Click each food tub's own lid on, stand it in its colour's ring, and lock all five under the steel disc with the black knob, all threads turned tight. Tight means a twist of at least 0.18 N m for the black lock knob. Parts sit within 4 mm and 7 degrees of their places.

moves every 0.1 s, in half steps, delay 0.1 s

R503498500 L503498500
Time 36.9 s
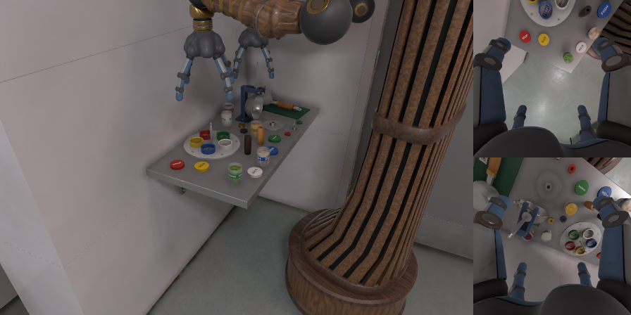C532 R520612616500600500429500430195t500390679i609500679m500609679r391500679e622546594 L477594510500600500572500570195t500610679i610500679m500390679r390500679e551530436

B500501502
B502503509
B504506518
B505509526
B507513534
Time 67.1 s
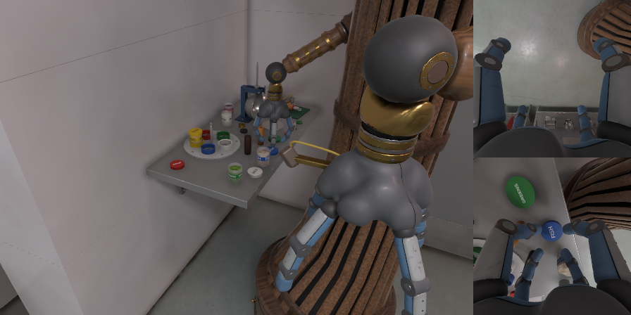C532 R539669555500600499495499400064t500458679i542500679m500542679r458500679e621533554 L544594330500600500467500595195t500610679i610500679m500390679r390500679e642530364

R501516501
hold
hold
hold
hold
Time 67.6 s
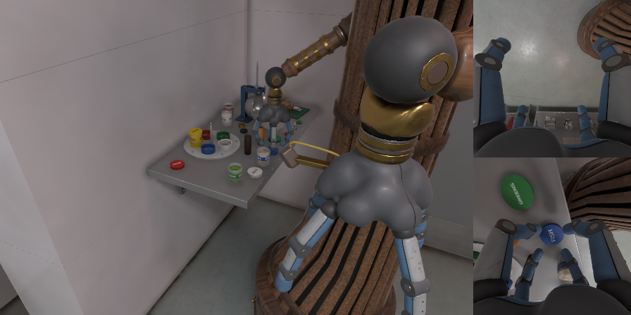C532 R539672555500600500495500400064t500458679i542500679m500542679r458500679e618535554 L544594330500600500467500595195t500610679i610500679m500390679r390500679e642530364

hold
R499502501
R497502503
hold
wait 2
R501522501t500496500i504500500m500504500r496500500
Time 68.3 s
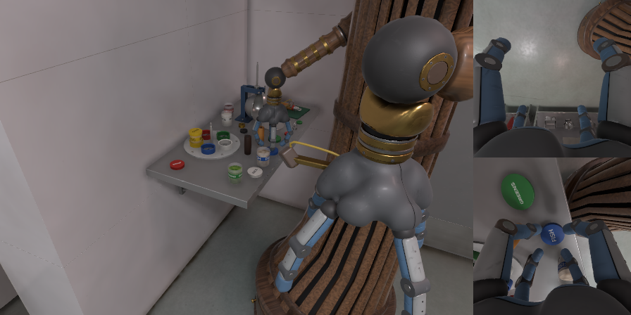C532 R539672555500600500495500400064t500458679i542500679m500542679r458500679e618535554 L544594330500600500467500595195t500610679i610500679m500390679r390500679e642530364

R503540503501498501500
R501534504m500504500r496500500
R500520503500500500500
R499512501
R501508501
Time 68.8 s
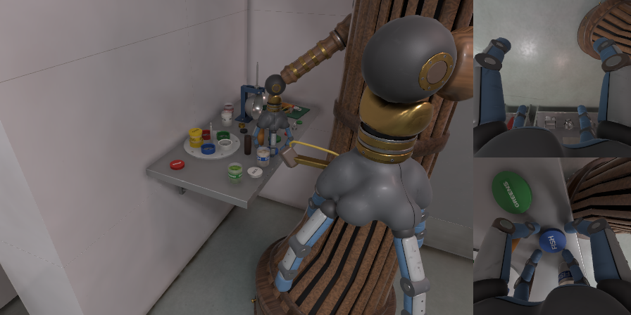C532 R539679555500600500495500400072t500454679i546500679m500546679r454500679e615538553 L544594330500600500467500595195t500610679i610500679m500390679r390500679e642530364

hold
hold
hold
R504502501t500505500i496500500m500496500r505500500
R506500503
R506500503t500505500i496500500m500496500
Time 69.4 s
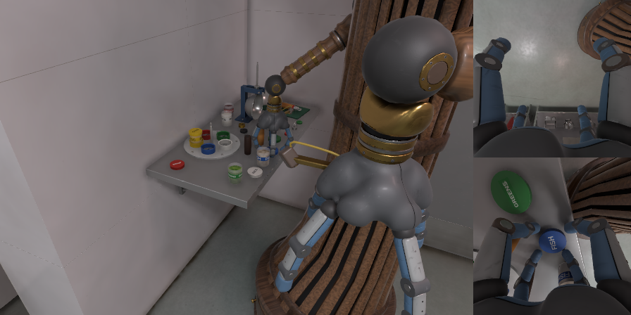C532 R539680555500600500495500400071t500455679i545500679m500546678r454500679e614538553 L544594330500600500467500595195t500610679i610500679m500390679r390500679e642530364

Rt500505500i496500500m500496500r505500500
R501502501t500505500i496500500m500496500r505500500
Rt500505500i496500500m500496500r505500500
Rt500505500i496500500m500496500r505500500
Rt500501500i496500500m500501500r501500500
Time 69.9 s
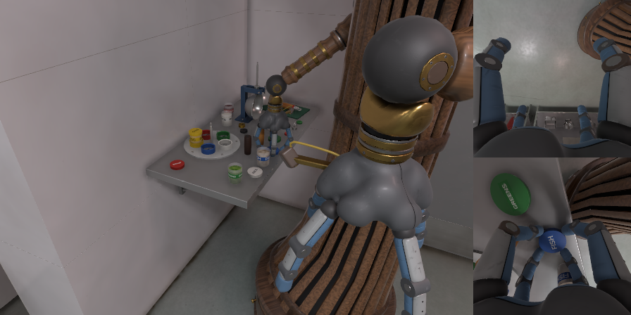C532 R540680555500600500495500400057t500463679i539500679m500540679r462500679e615538553 L544594329500600500467500595195t500610679i610500679m500390679r390500679e642530364

Rt500501499i499500499m500499499r502500499
Rt500505497i494500497m500493497r507500497
Rt500509496i489500495m500486495r513500495
R500498503t500511496i486500495m500484495r516500494
R499482501
R500464500m500486495
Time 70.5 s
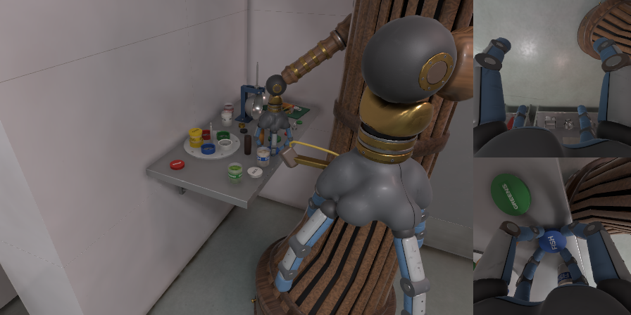C532 R540679556500600500495500400053t500465678i537500678m500538678r464500678e615538553 L544594330500600500467500595195t500610679i610500679m500390679r390500679e642530364

R499442496500496500500e531480500
R494424489500494500500e537476500
R484420473500494500500
R477428455
R465448438499496499500
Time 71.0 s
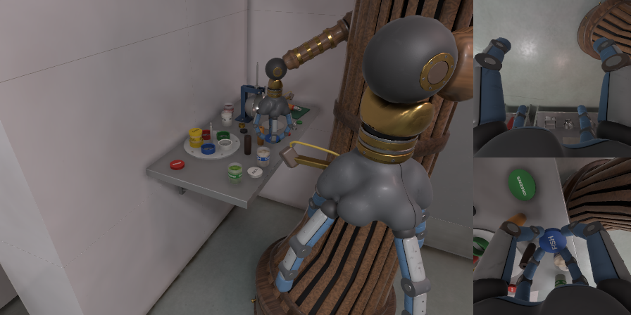C532 R537660551499600501499501400053t500465678i537500678m500538678r464500678e623532554 L544594330500600500467500595195t500610679i610500679m500390679r390500679e642530364

R460472427499494499500
R461490431500494500500
R470500442499496501500
R480510463497498500500e481516485
R490516485499498499500
